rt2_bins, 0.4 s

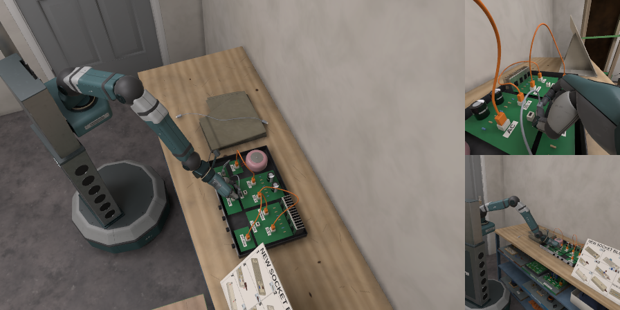R 320 -695 52, 63 -34 -70, -40 -91 9, 2, tips 18 34 107, 18 56 108, 6 45 62. Base. Camera -188 -1208 1410, 37 41 -83, 74 -67 0

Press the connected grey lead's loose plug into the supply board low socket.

0 142 122 126 125 125 129 255 128 128 128 128 128 128 128 128 128 128 128 128
